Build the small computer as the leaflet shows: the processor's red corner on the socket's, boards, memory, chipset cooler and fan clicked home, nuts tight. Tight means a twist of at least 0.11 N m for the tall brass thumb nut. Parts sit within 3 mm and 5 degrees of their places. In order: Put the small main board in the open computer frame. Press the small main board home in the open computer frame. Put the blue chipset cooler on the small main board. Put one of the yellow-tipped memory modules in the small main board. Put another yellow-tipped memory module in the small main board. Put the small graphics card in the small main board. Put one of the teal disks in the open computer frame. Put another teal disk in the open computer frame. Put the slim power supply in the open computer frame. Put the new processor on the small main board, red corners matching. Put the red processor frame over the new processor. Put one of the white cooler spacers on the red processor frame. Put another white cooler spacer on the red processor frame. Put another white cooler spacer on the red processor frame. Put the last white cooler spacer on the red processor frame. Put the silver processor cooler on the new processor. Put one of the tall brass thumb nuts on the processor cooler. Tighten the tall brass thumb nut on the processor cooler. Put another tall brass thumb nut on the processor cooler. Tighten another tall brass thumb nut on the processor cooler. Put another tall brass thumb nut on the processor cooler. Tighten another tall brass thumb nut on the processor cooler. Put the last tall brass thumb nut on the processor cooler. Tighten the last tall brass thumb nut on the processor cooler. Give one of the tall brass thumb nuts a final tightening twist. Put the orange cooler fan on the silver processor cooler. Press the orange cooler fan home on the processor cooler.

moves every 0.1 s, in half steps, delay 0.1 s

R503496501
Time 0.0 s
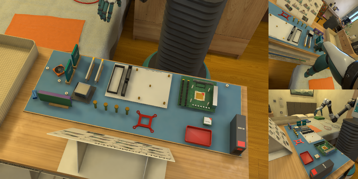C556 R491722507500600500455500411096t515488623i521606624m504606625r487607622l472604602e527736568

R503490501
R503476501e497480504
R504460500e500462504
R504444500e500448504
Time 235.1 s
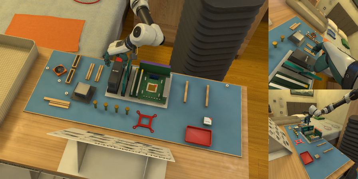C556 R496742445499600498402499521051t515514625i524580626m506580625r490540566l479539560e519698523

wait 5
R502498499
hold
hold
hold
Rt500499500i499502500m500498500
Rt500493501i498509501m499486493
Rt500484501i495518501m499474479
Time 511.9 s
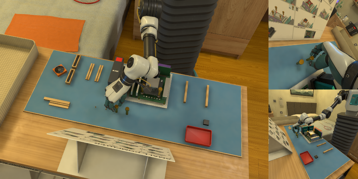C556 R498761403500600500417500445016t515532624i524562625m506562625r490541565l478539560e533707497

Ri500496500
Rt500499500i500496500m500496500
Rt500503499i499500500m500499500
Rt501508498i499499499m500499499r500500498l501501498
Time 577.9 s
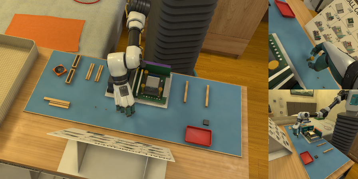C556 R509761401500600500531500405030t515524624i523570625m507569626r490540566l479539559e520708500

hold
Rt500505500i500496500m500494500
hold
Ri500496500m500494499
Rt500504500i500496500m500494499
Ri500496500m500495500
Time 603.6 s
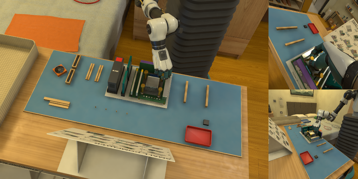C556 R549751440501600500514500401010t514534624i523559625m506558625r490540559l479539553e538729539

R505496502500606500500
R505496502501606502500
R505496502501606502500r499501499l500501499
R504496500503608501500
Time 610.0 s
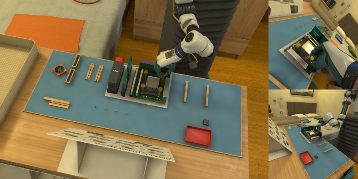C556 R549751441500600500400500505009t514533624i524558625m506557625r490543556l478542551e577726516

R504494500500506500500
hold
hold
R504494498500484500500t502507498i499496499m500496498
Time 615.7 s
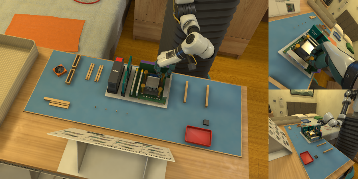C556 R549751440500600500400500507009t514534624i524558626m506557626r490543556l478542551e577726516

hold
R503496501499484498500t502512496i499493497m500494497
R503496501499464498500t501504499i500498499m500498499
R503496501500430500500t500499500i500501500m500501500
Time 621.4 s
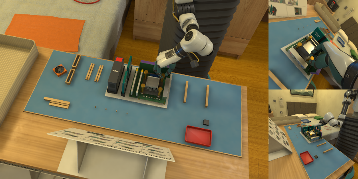C556 R549751440500600499400500503009t515534624i524558626m506558625r489543556l478542551e577726516

hold
hold
R503496503500484500500t502510497i498494498m500495498
R503496503500464500500t501503499i499498499m500498499
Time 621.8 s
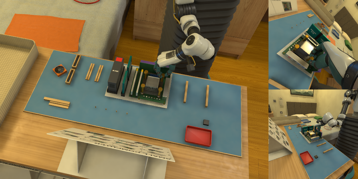C556 R549751440500600500400500507009t515534624i524558626m506558625r489543556l478542551e577726516

R502496504500430500500t500499500i500501500m500501500
R501498502500402500500t499497500i500502500m500503500
R501496502498388501500t499495500i500504500m500505500
R501496502498386501500t499495500i500506500m500506500r500498504l501498502
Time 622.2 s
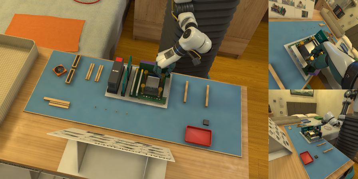C556 R549752440500600501411501455014t515531624i524560626m506561625r489543556l478542551e573731529

R501496502498384501500t500498500i500504500l501497503
R501498502498384501500m500502500r500498507l500498505
R501498502499388498500r500500504
R503496501499392498500m500499500r500500502l500500502
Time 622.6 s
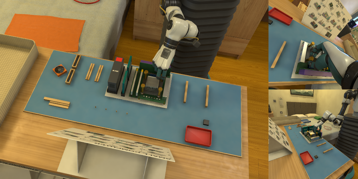C556 R549751441499600500472500404022t515528624i524565626m506565625r490541561l478539555e552733538

R503496501499394498500r500500502l501500502
R503498501501394497500
R501498502502394499500r500500502l501500502
R500496500502392499500r500500502l500500502
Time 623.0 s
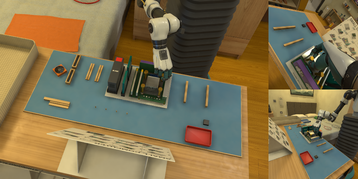C556 R549752441499600500545500411021t515529624i524565626m506565625r490541564l479539558e526723536

R500496500501390497500
R500496500501388497500
R502496499501384497500r500499501
R502496499502384499500
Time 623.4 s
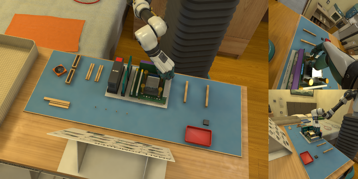C556 R549752441499600500595501468021t515529624i524565626m506565625r490541566l478539559e524717521

R504494500502408499500
R503494501502450499500
hold
R500496504502498499500
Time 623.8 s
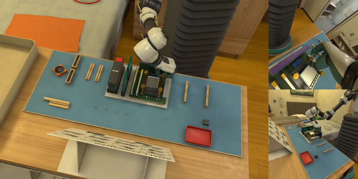C556 R549752440500600500598500520021t515529624i524565626m506565625r490540566l478539560e532715510

hold
hold
R503496501501502502500t500505500i499493500m500495500
R503496501501504502500
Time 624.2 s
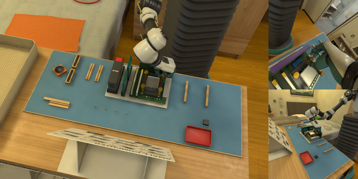C556 R549751440500600500598500520019t515529624i524564626m506564625r490540566l478539560e532715509

R501498502500506500500t500505500i500493499m500495500
R502498504500506500500t500499500i500493499m500495500
R502496504500506500500i500498499m500495500
R501496502500510500500t501505498i499497499m500499499
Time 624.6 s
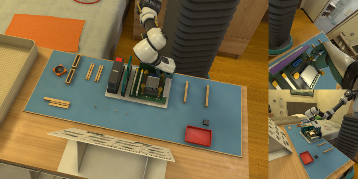C556 R549751440500600500599500517012t515531625i524558626m506558626r490540566l478539560e532715510

R501496502500536500500t502517495i499495498m500496497r500501498l501500498
R501498502500566500500t502523492i498489496m500491495r500500497
R502496504498582501500t502521493l501501497
R502496504498588501500t502517494m499491496r500500497
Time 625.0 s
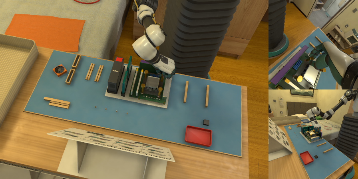C556 R549752440500600501599500485009t514534624i525557625m506558625r490540564l479539558e524716520

R502496504500588500500t503519494i497489496m499490495r500500497l501501497
R503496503500588500500t504521492i497488495m499489494r500500497
R503496501498588501500t504522492m500488494r500500497l500500498
R503496501498586501500i497487495r500501497l500500498
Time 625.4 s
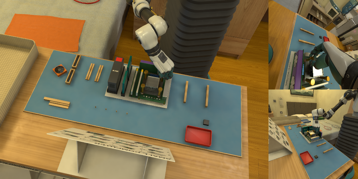C556 R549751440500600501571500430009t514534624i524557625m506558625r490540561l479540555e523720534

R503496503500582500500i497488495l500500498
R503496503501578502500r500501497l500501498
R503496503501576502500
R503496503501576502500
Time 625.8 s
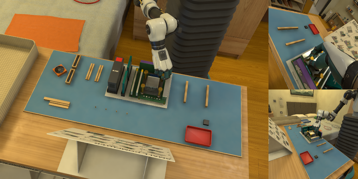C556 R549751440501600500522500402009t514534624i524557625m507558625r490541558l478541552e537729539

R503496503501574502500t505522491r500501499l500501499
R503496503501576502500
R503496503501576502500
R503496501503576501500
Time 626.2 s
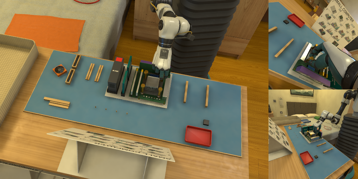C556 R549751440501600499470499405009t514534624i524557625m507559625r490542556l478542551e558733538

R503496501503576501500
R503496503503576501500
R503496503501574502500
R503496501501576502500
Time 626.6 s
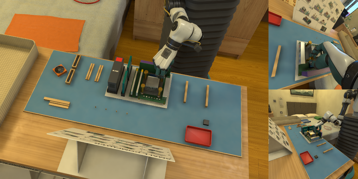C556 R549751440501600499425500434009t515534624i524557625m507558625r490542556l478542551e571732531

R503496501503576501500t505520493m498489495r499501499
R503496501502576499500t504515495i497491496m498491496
R503496501502574499500m499492496
R503496503500570500500m500493497
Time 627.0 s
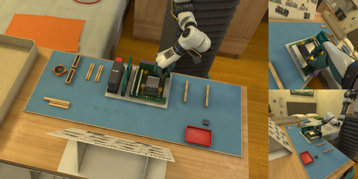C556 R549752440500600500402500481009t516534624i524558625m505557625r489543556l478542551e576728520

R503494503500546500500t503516495i498490496
hold
hold
hold
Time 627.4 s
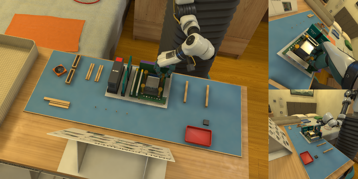C556 R549751440500600500400500508009t516534624i524558625m506558625r489543556l478542551e577726516

hold
R503496501500484500500t501512496i499492497m500495497
R503496501500466500500t500504499i500497499m500498499
R503496503500438500500t500499500i500501500m500501500
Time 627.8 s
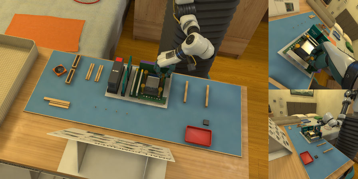C556 R549752440500600500400500497010t516534624i524559625m506558625r489543556l478542551e577727518

R501496502500414500500t500497500i499503500m500503500
R501496502498402501500t500495500i500505500m500505500
R501496502498402501500t499494500i499505500m500506500r500499504l500498504
R502498504498402501500t499497500i500504500l500499503
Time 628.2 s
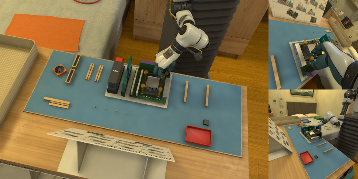C556 R550751440500600500422500437020t516529624i524564625m506563625r489542557l478541552e571732531

R501498502500400500500r500498507l501498506
R501498502500400500500r500500504l501500503
R501496502500400500500t500501500r500500503l500500503
R501498502499400498500r500500502l500500502
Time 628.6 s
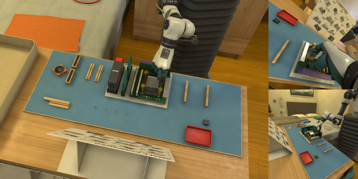C556 R549751441499600500482500402023t515528624i524566625m506566625r490541563l478540557e552733538

R503498501499400498500r500500502
R501498502501400497500
R501498502502400499500r500500501l501500501
R500496500502402499500
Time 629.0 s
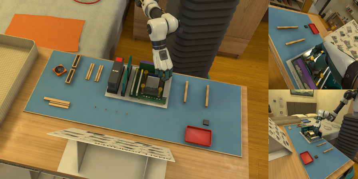C556 R549751441499600500551501414022t515528624i524566625m506566625r490541565l478540559e527724537

R502496499501408497500r500499501
R502494499501438497500l500499501
R500496500
hold
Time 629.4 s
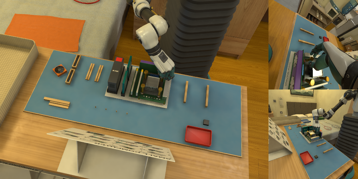C556 R549751440500600500583500444022t515528624i524566625m506566625r490540566l478539560e521718529

hold
hold
hold
R503498501500502500500t500504500i500495500m500495500
R503498501500504500500
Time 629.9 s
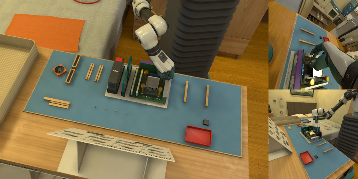C556 R549751441500600500582500443022t515528624i524565625m506566625r490540566l478539560e521718529

R503498501500504500500t500504500i500495500m500495500
R503498501500504500500t499504500i500495500m501495500
R503496501500506500500t499499500i500495500m501495500
R503496501500506500500i500495500m500500499
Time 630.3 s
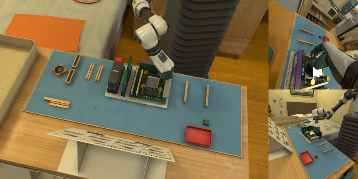C556 R549751441500600500581500441013t515532625i524559626m506560626r490540566l478539560e521718530

R501498502500504500500t500505498i499498499m499497498
R501498502500510500500t501515496i498494498m499493497r500500498l501501498
R501498502500534500500t502519494i498492496m500490496r500500497
R501498502500562500500t502517495l501501497
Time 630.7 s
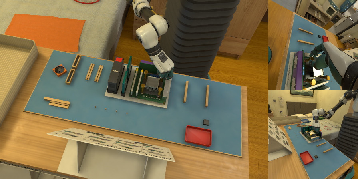C556 R549751441501600501576500435010t515533624i524558626m506559625r490540565l479539559e521719532

R503498501500576500500r500500497
R503496501499580503500t502517495i498491497m499490496r500500497l501500498
R503496501501580502500t502519493i498490496m499489495l500500498
R503496501501580502500t502521492i498489496m499488494r500500497l500500498
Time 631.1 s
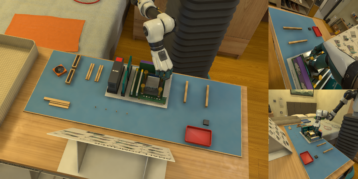C556 R549751441501600500533500406010t515534624i524558625m507559626r490540561l479540556e533727539

R503498501501580502500t503522491i497488495m499487493l500500498
R503496501499580503500t504519493i497491496m499488494r500501497l500501498
R500496500501580502500t505516495i498493497m499488495l500501498
R500496500501580502500t506514495m499489495r500501498l500501498
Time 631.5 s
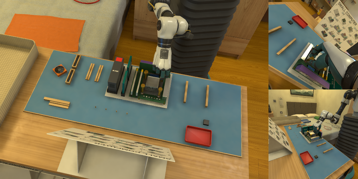C556 R550751441501600500477500403008t512535624i524556625m507560625r490541558l478540553e555733538

R499496503501580502500t507517494i498492497m499487494r500501498l500501498
R499496503501576502500t507520493i498492497m498486494
R499496503501560502500t508522492i497491497m498485493r500501499
R500496504501540502500r500502499
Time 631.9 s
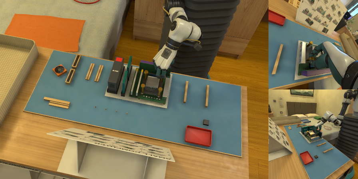C556 R550751440501600500430501428008t511535624i524555624m506560626r490542556l478542551e570732532

R500496504501530502500
R500496504501526502500t509521492i498491496
R502496504500490500500
hold
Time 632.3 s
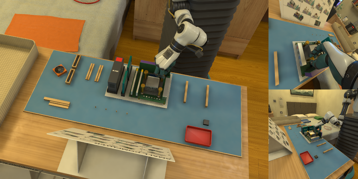C556 R550751440500600500418500443007t511535623i524555625m505560626r490543555l478542551e572732530

Rt511522492
hold
hold
R501496502500514500500
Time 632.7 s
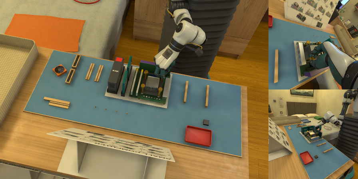C556 R550751440501600500423500436008t512535624i524556625m505560625r490543555l478542551e571732531

R501496502500526500500
R501496502500534500500
R501496502500534500500
R501496502500536500500
